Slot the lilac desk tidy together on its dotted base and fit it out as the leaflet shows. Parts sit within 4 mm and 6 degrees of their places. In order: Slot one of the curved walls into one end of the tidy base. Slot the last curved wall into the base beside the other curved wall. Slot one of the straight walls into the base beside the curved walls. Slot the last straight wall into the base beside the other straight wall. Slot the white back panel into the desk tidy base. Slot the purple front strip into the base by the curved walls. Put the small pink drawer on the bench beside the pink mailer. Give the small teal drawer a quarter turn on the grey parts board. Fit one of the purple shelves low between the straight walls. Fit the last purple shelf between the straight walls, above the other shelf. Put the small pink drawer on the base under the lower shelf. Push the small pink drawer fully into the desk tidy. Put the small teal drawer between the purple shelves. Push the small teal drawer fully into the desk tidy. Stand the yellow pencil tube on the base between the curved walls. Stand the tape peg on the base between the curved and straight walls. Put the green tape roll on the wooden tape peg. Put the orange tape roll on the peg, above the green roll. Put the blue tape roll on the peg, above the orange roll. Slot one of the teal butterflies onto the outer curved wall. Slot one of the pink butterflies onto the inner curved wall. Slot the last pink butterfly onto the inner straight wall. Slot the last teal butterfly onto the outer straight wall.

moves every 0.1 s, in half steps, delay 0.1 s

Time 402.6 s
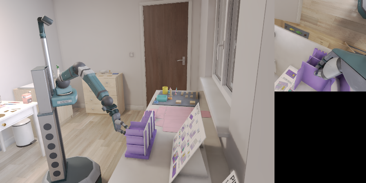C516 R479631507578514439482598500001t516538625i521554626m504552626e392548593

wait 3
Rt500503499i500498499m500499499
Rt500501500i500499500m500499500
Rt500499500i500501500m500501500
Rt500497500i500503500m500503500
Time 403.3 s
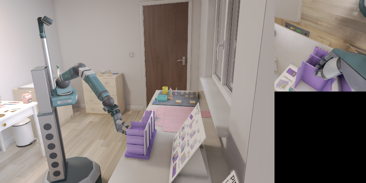C516 R481631507578513439483599500001t516537625i522554626m504553626e392549593

Rt500495500i500506500m500505500
Rt500491500i500510500m500511500
Rt500494500
Ri500504500
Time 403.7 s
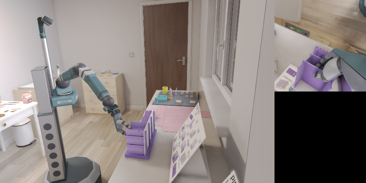C516 R481631507578513439483599500016t516530625i522562626m504561626e392549593

Rt500500499
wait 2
Rm500500499
R497500500
R483500503499500502500
R471498506
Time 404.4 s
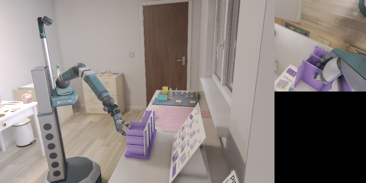C516 R481631507578513439483599500020t516529624i522564626m504564625e392549593

R464498509
R467500508499502502500
R479502505
hold
